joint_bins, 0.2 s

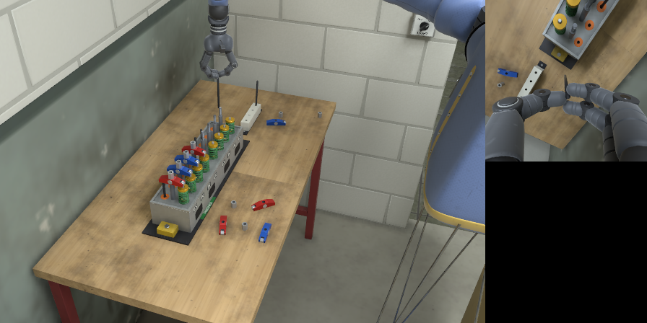R joints 99 35 -118 57 -73 19 81, 974 -462 263, 2 4 -100, 84 53 3, 0, tips 0 -11 158, 15 10 160, -15 6 158. Torso joints 908. Base. Camera 250 1156 1162, 29 -75 -60, -93 -36 0

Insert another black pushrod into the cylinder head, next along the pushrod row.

127 124 135 139 126 123 142 0 128 128 128 128 128 128 128 128 128 130 128 128 128
